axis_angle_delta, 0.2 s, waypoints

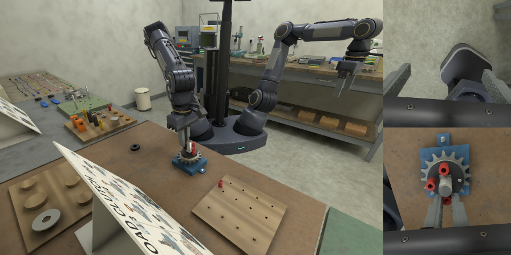R 346 -252 93, 0 0 -100, 64 -77 0, 13. L 272 420 221, 0 0 -100, 48 -88 0, 110. Base. Camera 893 -303 464, -86 13 -49, 15 99 -1

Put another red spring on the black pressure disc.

right position: 0.1 0.0 -0.7; gripper: 0.8
base: 0.0 0.0 0.0
